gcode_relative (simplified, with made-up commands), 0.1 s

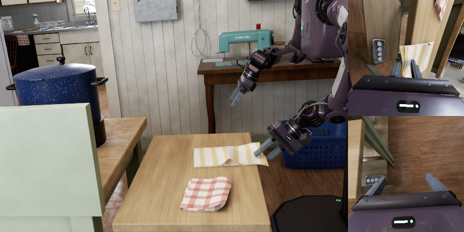R 403 -122 794, 56 0 -83, 0 -100 0, 110. L 333 329 725, 76 6 -65, 64 4 76, 25. Camera 449 1464 1224, 13 -95 -29, -99 -11 -8

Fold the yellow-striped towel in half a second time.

T1 G91 G1 X0.0 Y-0.1 Z0.0
T2 G91 G1 X-0.1 Y0.0 Z0.7 A0.0 B0.0 C0.0 S39.8
